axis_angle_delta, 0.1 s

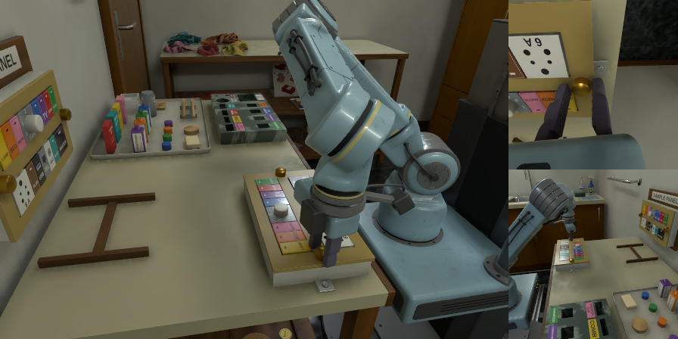R 399 264 52, -1 0 -100, -18 98 0, 29. Camera 576 600 388, -17 -86 -48, -98 19 2

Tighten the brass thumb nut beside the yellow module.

position: -0.5 -0.3 0.0; rotation: 0.02 0.00 1.00 26.0
